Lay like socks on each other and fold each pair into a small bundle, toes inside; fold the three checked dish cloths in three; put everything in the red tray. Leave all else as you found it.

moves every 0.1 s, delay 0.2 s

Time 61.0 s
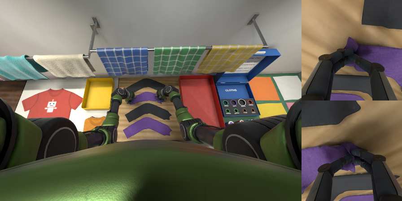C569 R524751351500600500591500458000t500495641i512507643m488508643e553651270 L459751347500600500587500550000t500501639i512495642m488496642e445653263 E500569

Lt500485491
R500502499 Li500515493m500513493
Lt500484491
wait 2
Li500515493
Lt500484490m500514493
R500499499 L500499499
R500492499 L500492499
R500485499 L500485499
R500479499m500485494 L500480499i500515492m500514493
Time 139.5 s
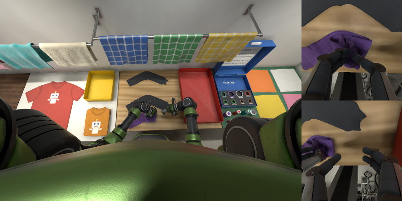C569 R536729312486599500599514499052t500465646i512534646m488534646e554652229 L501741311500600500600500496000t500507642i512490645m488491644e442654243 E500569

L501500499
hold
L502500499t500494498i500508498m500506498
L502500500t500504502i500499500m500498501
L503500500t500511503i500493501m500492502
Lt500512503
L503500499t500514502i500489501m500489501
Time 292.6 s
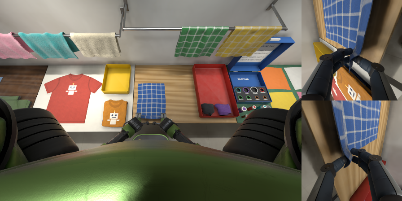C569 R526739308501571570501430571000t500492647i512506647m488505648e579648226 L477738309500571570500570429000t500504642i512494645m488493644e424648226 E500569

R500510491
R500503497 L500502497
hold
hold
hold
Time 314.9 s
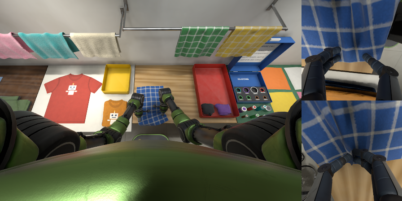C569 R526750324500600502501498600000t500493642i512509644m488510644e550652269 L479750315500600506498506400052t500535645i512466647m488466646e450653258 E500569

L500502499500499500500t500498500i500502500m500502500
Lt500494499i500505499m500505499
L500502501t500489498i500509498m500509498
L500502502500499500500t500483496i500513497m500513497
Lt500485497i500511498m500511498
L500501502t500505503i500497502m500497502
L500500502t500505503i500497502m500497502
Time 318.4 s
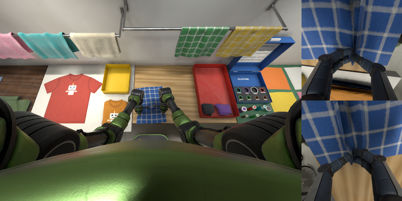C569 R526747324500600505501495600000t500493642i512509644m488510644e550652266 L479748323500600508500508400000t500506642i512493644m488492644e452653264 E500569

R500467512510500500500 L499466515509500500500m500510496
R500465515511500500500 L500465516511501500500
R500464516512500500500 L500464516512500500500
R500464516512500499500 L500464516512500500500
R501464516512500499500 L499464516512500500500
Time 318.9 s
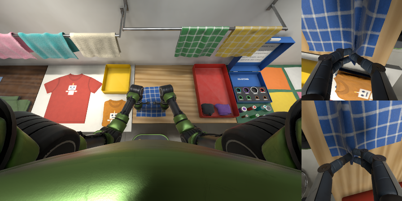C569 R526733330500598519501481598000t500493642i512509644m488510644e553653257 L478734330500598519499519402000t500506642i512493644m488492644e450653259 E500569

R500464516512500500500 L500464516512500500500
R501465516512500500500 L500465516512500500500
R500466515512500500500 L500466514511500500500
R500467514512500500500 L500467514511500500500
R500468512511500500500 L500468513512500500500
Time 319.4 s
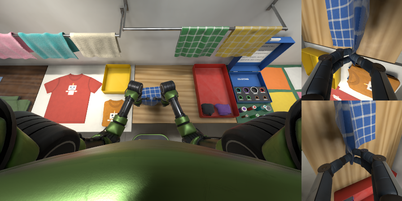C569 R527718337500593536501464593000t500493642i512509644m488510645e555654252 L478718338500593536499536407000t500506642i512493644m488492644e448654254 E500569

R500469512512500500500 L500469512512500500500
R500469512512500500500 L500469512512500500500
R500469513512500500500 L500468512512500500500
R500468512512501500500 L500468512512500500500
R501469512512501499500 L500469512512500500500
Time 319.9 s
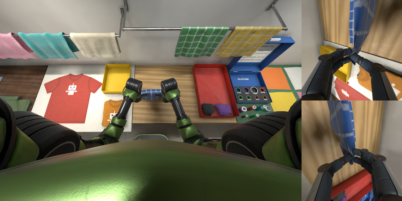C569 R526704344500586552501448586000t500493642i512509645m488510645e556654249 L478704344500586551499551414000t500506642i512493644m488492644e447654251 E500569

R501469512512500499500 L500469513512500500500
R500468512512500500500 L500469512512500500500
R500465510512500500500 L499466509512500501500
R500463506512500500500 L500463506512500500500
R500461504512500500500 L500460504513500500500
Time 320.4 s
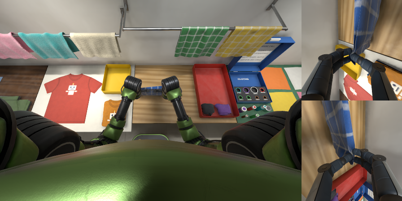C569 R527690350500575566501434575000t500493642i512509645m488510645e557654247 L479691350501575566500566425000t500506642i512493644m488492644e446654249 E500569

R500460503513500500500 L500460503513500500500
R500459503513500500500 L500460503513500500500
R500462503512500500500 L500462503512500500500
R500473502509500500500 L500473502
L500486500504500500500
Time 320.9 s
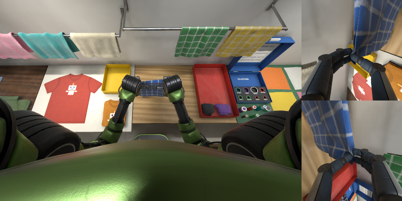C569 R527673352500562578501422562000t500493642i512509645m488510645e558654245 L479673353501562579500579438000t500506641i512493644m488492644e445654246 E500569

hold
hold
hold
hold
hold
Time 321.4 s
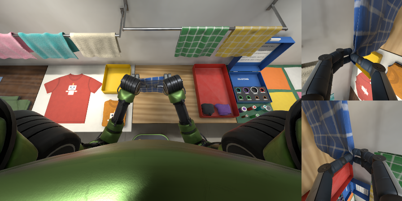C569 R527668353500557582501418557000t500493642i512510645m488510645e558654244 L479668353501558582500582442000t500506641i512493644m488492645e444654246 E500569

hold
hold
B500498500
B500492500
B500485500
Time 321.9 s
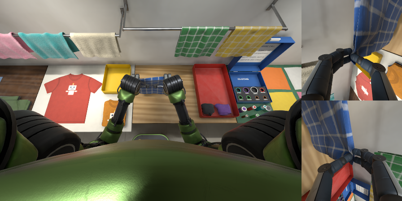C569 R527668353500557582501418557000t500493642i512510645m488510645e558654244 L479668353501558582500582442000t500506641i512493644m488492645e444654246 E500569

B500477500
B500470500
B501463500
B501457500
B501451500
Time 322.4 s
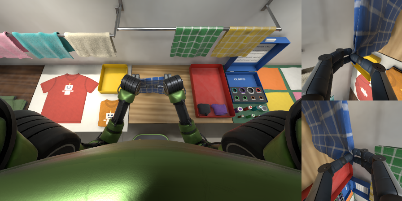C569 R527668353501557582501418557000t500493642i512510645m488510645e558654244 L479668353501558582500582442000t500506641i512493644m488492645e444654246 E500569

R501499499 B500446500
B501441500
B501437500
B501434500
B500432500
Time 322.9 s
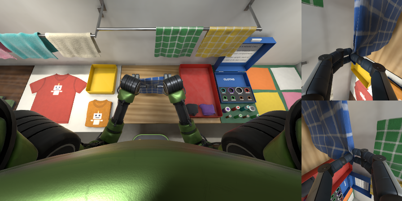C569 R527668353501557582500418557000t500493642i512510645m488510645e556654244 L479668353501558582500582442000t500506641i512493644m488492645e442654245 E500569

B501430501
B501429501
B501428500
B500429500
B501430500
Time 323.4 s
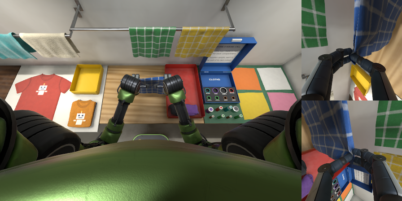C569 R527668353500557582501418557000t500493642i512510645m488510645e555654244 L479668353501558582500582442000t500506641i512493644m488492645e441654246 E500569

B501433500
B501436500
B500439500
B501443500
B501449500
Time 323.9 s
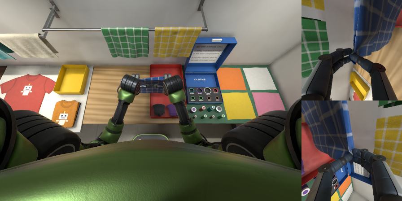C569 R526668353500557582501418557000t500493642i512510645m488510645e554654244 L478668353501558582499582442000t500506641i512493644m488492645e440654245 E500569

B501455500
B500460500
B500466500
B500474500
B500481500
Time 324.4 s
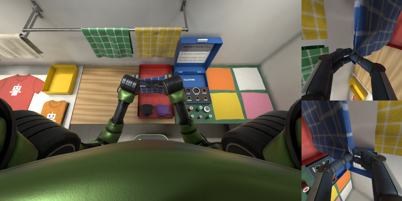C569 R526668353500557582501418557000t500493642i512510645m488510645e555654244 L478668353501558582499582442000t500506641i512493644m488492645e441654245 E500569

L497500499 B500488500
hold
hold
hold
hold
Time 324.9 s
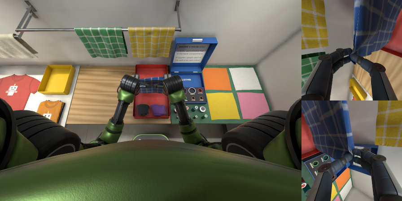C569 R526668353500557582501418557000t500493642i512510645m488510645e557654244 L478668353501558582499582442000t500506641i512493644m488492645e443654245 E500569

hold
hold
hold
hold
hold
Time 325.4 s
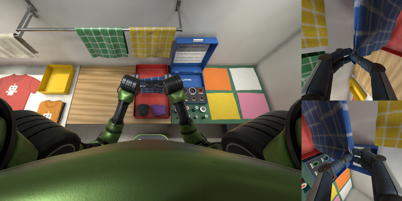C569 R527668353500557582501418557000t500493642i512510645m488510645e558654244 L479668353501558582500582442000t500506641i512493644m488492645e444654245 E500569

R499501498 L499501498
R500509496499500500500 L500509496499500500500
R501519494498500500500 L501518494498500500500
R501526492497500500500 L501525493497500500500
R501528492496500500500 L501528492497500500500
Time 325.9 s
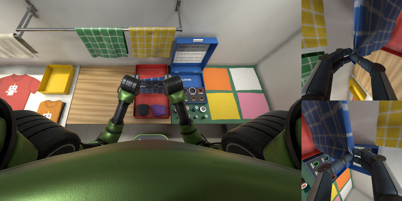C569 R527669352500558582501418558000t500493642i512510645m488510645e559654243 L479670353501558581500581442000t500506641i512493644m488492645e444654245 E500569

R501528492496500500500 L500528492497500500500
R501529492496501500500 L500528492496501500500
R501529491497501500500 L500528492496501500500
R501528492497500500500 L501527493496501500500
R501524499497500500500 L501524499497500500500
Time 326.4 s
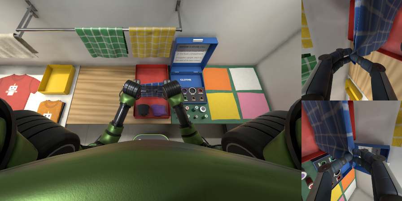C569 R527682349501562578501422562000t500493642i512510645m488510645e560654240 L479682350501562578499578438000t500506641i512493644m488492645e442654242 E500569

R501520507497500500500 L500519507497500500500
R500516514497500500500 L500516514
R500516517497500500500 L500516516497500500500
R500516518 L500517517
R500517518 L500517518
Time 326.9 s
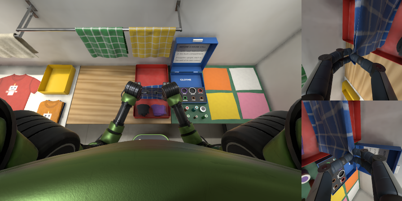C569 R527692352501566575501425566000t500493642i512510645m488510645e559654241 L479692352501566575499575434000t500506641i512493644m488492645e443654243 E500569

R500517518499500500500 L500517519
R500517518 L500517518499500500500
R501518519 L500518519
R501518519 L500518519
R500518519 L500518519
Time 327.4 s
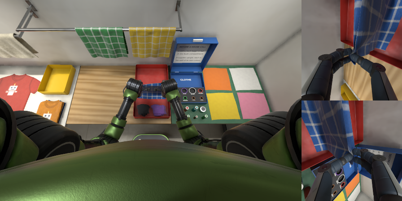C569 R527700360501567574501426567000t500493642i512510645m488510645e556654248 L479700360501567574499574433000t500506641i512493644m488492645e446654250 E500569

R500517519499500500500 L500517519
R500517519 L500517519
R501516518 L500516518499500500500
R500512512 L499512512
R500506505
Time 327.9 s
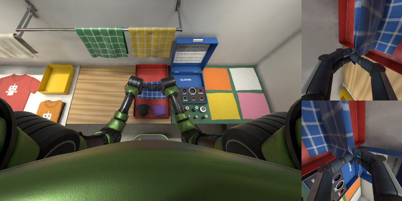C569 R527708368501568573501427568000t500493642i512510645m488510645e554654256 L480708369501568574499574432000t500506641i512493644m488492645e449653258 E500569

hold
hold
hold
hold
hold
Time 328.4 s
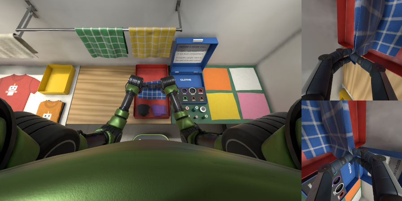C569 R527710371501568573501427568000t500493642i512510645m488510645e553653259 L479710371501568573499573432000t500506641i512493644m488492645e450653261 E500569

hold
hold
hold
hold
hold
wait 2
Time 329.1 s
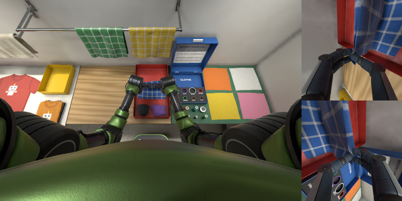C569 R527710371501568573501427568000t500493642i512510645m488510645e553653259 L479710371501568573499573432000t500506641i512493644m488492645e450653261 E500569

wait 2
R500506505 L500506505
R501512512499500500500 L501512511
R501517517 L501517517499500500500
R501518519 L500518519
R501519518499500500500 L500519518
R501519518499500500500 L500519517499500500500
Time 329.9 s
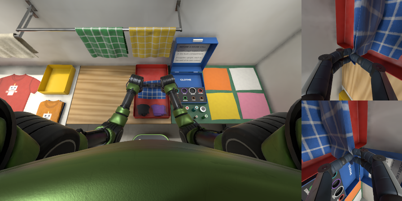C569 R528714375501569573501427569000t500493642i512510645m488510645e552653263 L480715376501569573499573431000t500506641i512493644m488492645e451652265 E500569

R501518517498500500500 L500518516
R500518516 L500517517499500500500
R500518517 L500518517
R501518516499500500500 L501517517499500500500
R501512511 L500512511
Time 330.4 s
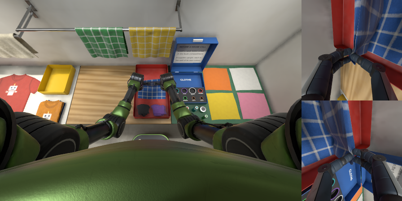C569 R528723383501570571501429570000t500493642i512510645m488510645e549650273 L480723384501570572499572430000t500506641i512493644m488492645e454650275 E500569

L500505505
R500500500
hold
hold
hold
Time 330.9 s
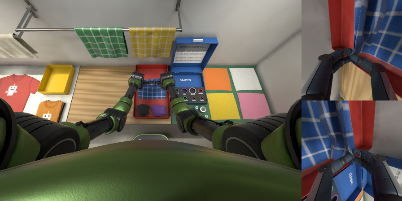C569 R528727386501571571501429571000t500493642i512510645m488510645e548648279 L480727387501570571499571430000t500506641i512493644m488492645e456647281 E500569

hold
L500500501
hold
hold
hold
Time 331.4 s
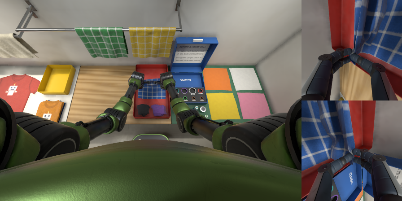C569 R528727386501571571501429571000t500493642i512510645m488510645e548648280 L480727387501570571499571430000t500506641i512493644m488492645e456647281 E500569

hold
hold
hold
R500500493499500500500 L500500493499501500500
R500500487498500500500 L500500486498501500500
R500500481 L499500480497500500500
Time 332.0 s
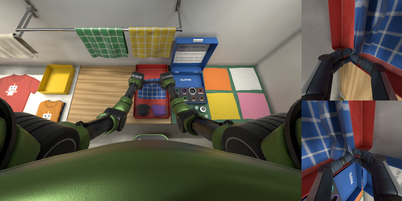C569 R528727386501571571501429571000t500493642i512510645m488510645e548648280 L480727387501570571499571430000t500506641i512493644m488492645e456647282 E500569

R500499480498500500500 L499499479497500500500
R500499480497500500500 L499500479497500500500
R500500481497500500500 L500500480497500500500
R500504482496500500500 L499504481496500500500
R500508482495500500500 L499507483495500500500
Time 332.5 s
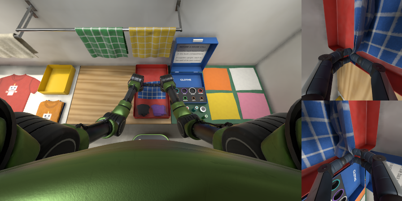C569 R528727379501573568501432573000t500493642i512510645m488510645e549650274 L480727380501573568499568427000t500506641i512493644m488492645e455649277 E500569

R500509484495500500500 L499510483494500500500
R500510483494500500500 L500510483494500500500
R500510483494500500500 L500510483494500500500
R500510483494500500500 L500510483495500500500
R500510483494500500500 L499510484495500500500
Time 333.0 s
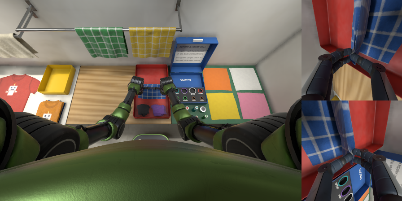C569 R528731372501578562501438578000t500493642i512510645m488510645e550651271 L480731372501578562499562422000t500506641i512493644m488492644e454650273 E500569

R500511484494500500500 L499510484494500500500
R500513485494500500500 L499512485494500500500
R500515486494500500500 L500515486493500500500
R500516487494500500500 L500517487493500500500
R500517487493500500500 L500517487493500500500
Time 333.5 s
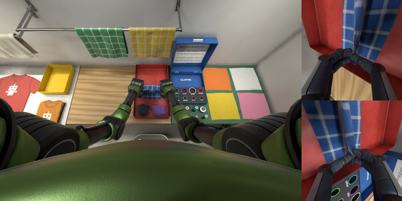C569 R528736365501584555501445584000t500493642i512510645m488510645e550651271 L480736366501583555499555417000t500506642i512493644m488492644e454651272 E500569

R500517488493500500500 L500517487493500500500
R500516488493500500500 L500516488494500500500
R500511491 L500511491
L500505495498500500500
hold
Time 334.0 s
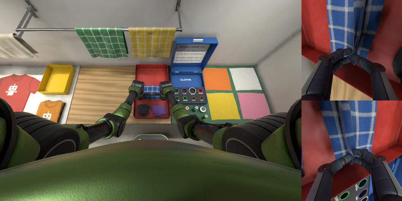C569 R528744360501589546501454589000t500493642i512510645m488510645e549650273 L480744360501589546499546411000t500506642i512493644m488492644e455650275 E500569

hold
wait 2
R500501499501500500500 L499501499501500500500
R500502498503500500500 L499503498503500500500
R500504497504499500500 L499504497504500500500
R500504497504499500500 L500504497504500500500t500490496i500509497
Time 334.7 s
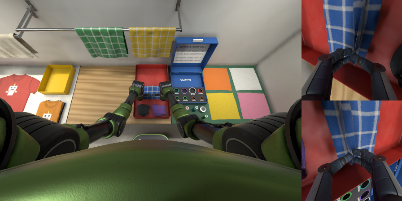C569 R528745359501589546501454589000t500493642i512510645m488510645e549650274 L480745360501589546499546411000t500506642i512493644m488492644e455649276 E500569

R500502497503500500500 L500502497503500500500t500491496i500508497m500508497
R500500497m500490496 L499500496
R500499496t500507497i500493498m500493498 L499499496t500495498i500505498m500505498
R501498496t500497501i500501500m500501500 L499498496t500505502i500497501m500497501
R501498496t500490503i500506502m500506502 L500498496t500511504i500492502m500492502
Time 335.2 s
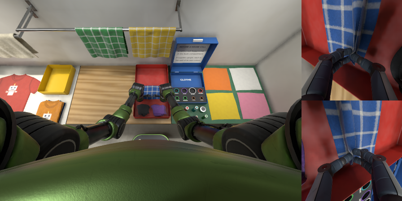C569 R527746358501587550501450587000t500493642i512510645m488510645e549651272 L480746359501587550499550413000t500506642i512493645m488492645e454650274 E500569

R500498496t500488503i500508502m500508502 L500497496t500512504i500491502
R500498496t500488503i500509502m500509502 L500498496t500512502i500490501m500491501
R500497495t500494501i500505501m500505501 L500498495t500505500i500495500m500496500
R500495492t500496500i500504500m500504500 L500496492t500504500i500495500m500495500
R500493488t500497500i500504500m500504500 L500493488t500503500i500496500m500496500
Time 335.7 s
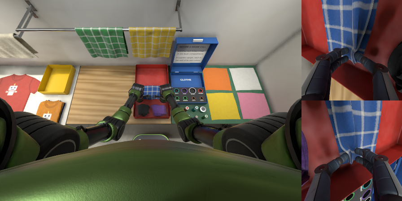C569 R528746357501587550501450587017t500482645i512516647m488517647e550651270 L479746358501587550499550413016t500517646i512484647m488484647e454651272 E500569

R500492485t500497500 L500491485t500504500i500496500m500496500
R500491485t500497500i500504500m500504500 L500491484t500504500i500497500m500496500
R499491485 L500491484i500497500
R499490486t500497500i500503500m500503500 L500490486501500500500t500502500i500497500m500497500
R499483487503500500500t500498500 L500483488503500500500
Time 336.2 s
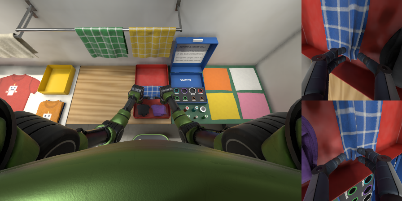C569 R528743352501587550501450587028t500477646i512522647m488522647e551653264 L479743353501587550499550413028t500523646i512478646m488478647e452652266 E500569

R500475489505500500500t500498500i500502500m500502500 L500475489505500500500t500502500i500498500m500498500
R500469489507500500500 L500469490507500500500
R500467489508500500500t500498500i500502500m500502500 L500467489508500500500t500502500i500498500m500498500
R500466490508500500500m500501500 L500467490508500500500
R500468491508500500500 L500468491508500500500
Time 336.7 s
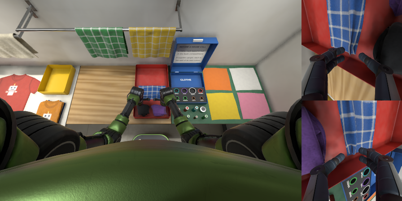C569 R527735347501584554501446584034t500474646i512525647m488525647e554654254 L479735348501584554499554416034t500526646i512475647m488475647e449654256 E500569

R500478494 L499478494
R500489497503500500500 L500489497
hold
hold
L500499499
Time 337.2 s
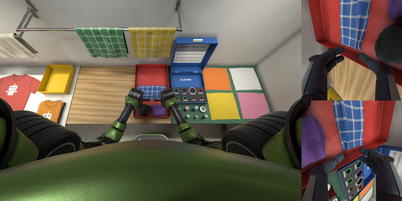C569 R527724345501579561501439579037t500472646i512527647m488526647e558654246 L479724346501579561499561421037t500527646i512473647m488474647e445654248 E500569

hold
hold
B500504500
B500512500
B499524499
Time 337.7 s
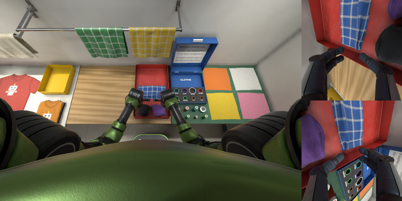C569 R527724345501579561501439579037t500472646i512527647m488526647e558654245 L479724345501579561499561421037t500527646i512473647m488474647e445654247 E500569

B499535499
B498545499
B498553499
B498560498
B498564498
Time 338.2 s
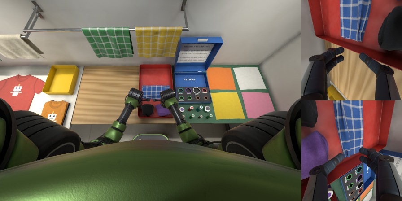C569 R526724345500579561501439579037t500472646i512527647m488526647e555654245 L478724345501579561499561421037t500527646i512473647m488474647e443654247 E500569

B498565498
B498565498
B498563498
B498559498
B498553498
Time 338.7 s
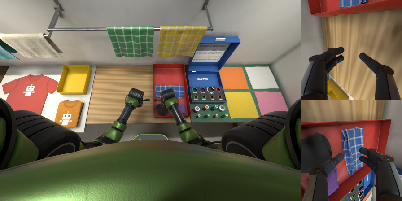C569 R528724345501579561501439579037t500472646i512527647m488526647e558654245 L479724346501579561499561421037t500527646i512473647m488474647e445654247 E500569

B498546499
B498536499
B499525499
B500513499
hold
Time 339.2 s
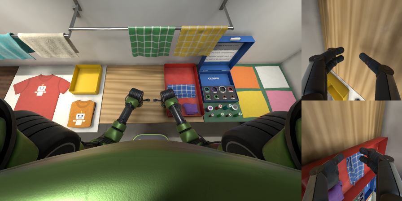C569 R528724345501579561501439579037t500472646i512527647m488526647e559654245 L480724345501579561499561421037t500527646i512473647m488474647e447654247 E500569

hold
hold
hold
hold
hold
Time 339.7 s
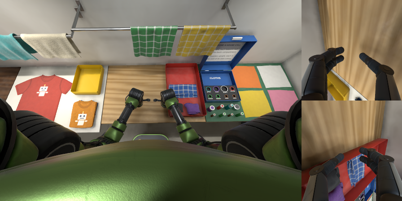C569 R527724345501579561501439579037t500472646i512527647m488526647e557654245 L479724345501579561499561421037t500527646i512473647m488474647e444654247 E500569

hold
hold
hold
R502493505507500500500 L502493505507500500500
R502487512515500500500 L502487511515500500500
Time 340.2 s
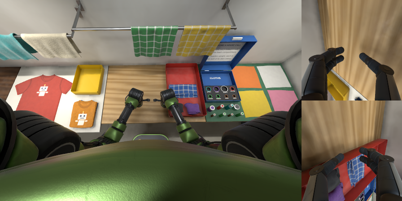C569 R528724345501579561501439579037t500472646i512527647m488526647e558654245 L479724345501579561499561421037t500527646i512473647m488474647e446654247 E500569

R502482516520500500500 L502482515520499500500
R503481517522499500500 L502481517522499500500
R503481518522499500500 L502481517522499500500
R504481518522499500500 L503481518522500500500
R503481519522500500500 L503481518522500500500
